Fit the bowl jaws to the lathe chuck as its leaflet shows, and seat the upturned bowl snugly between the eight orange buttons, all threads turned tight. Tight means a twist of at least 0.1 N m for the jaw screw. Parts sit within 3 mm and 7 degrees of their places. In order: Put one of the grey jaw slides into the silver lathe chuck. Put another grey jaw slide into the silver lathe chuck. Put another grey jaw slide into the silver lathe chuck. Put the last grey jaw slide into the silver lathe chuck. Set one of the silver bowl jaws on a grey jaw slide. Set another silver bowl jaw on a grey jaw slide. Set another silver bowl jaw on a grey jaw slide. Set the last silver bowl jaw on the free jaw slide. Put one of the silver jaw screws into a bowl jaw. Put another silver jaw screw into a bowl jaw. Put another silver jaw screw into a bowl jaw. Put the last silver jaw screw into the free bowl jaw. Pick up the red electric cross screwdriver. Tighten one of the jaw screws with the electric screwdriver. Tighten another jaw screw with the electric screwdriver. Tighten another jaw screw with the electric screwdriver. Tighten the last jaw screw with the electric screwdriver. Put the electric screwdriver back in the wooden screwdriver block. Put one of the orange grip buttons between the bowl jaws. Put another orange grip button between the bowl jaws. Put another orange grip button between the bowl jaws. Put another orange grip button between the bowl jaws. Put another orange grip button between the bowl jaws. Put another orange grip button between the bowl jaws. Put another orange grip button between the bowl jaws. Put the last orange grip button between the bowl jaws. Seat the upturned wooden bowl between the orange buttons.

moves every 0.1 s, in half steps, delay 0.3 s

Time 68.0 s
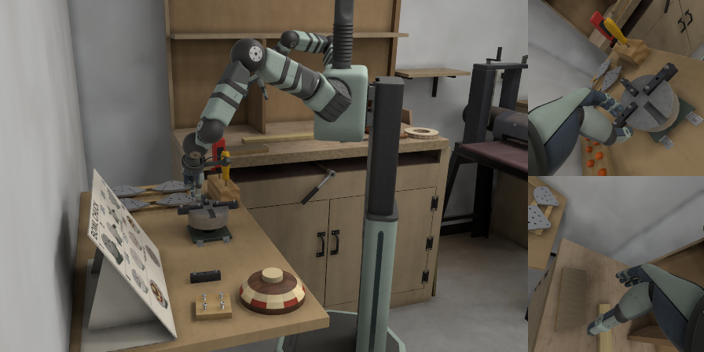C518 R493582761501600500407500537081t513490603i518589604m503590605r489590602e576531779 L451626587500600499530499405028t513481604i520440605m506440606r492466556e492525578

hold
L503500495500494500500
L508500489500484500500
L510504482500472500500
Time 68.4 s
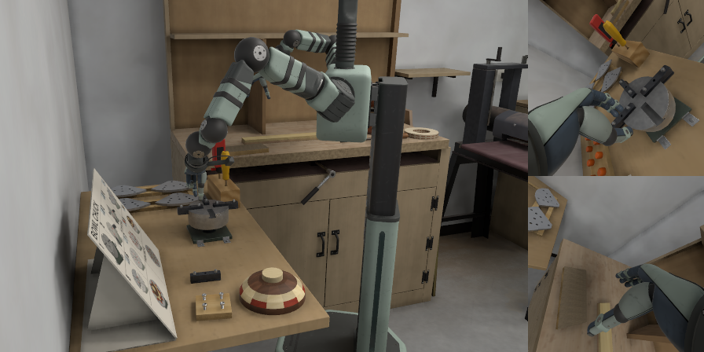C518 R495581760500600500407500537081t513490603i518589604m503590605r489590602e576531779 L453625586500600500530500405028t513481604i520440605m506440606r492466556e493525578

L508508473500460502500
L507514465500446500500
L508514461500438500500
L511514457500434500500
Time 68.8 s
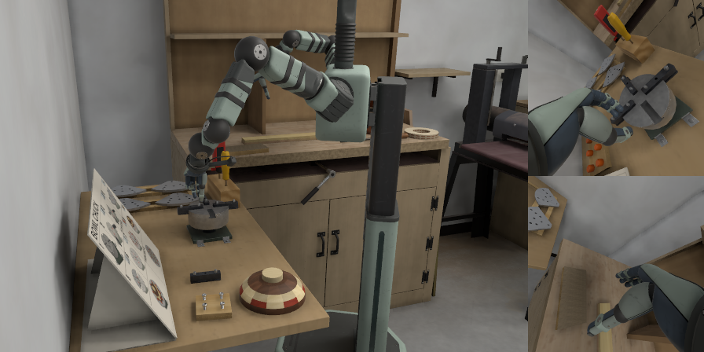C518 R495581760500600500407500537081t513490603i518589604m503590605r489590602e576531779 L453626583500600500545499411028t513481604i520440605m506440606r492466556e494524576

L513514456498434502500
L513516456498434502500
L511514457500434500500
L511514457500434500500
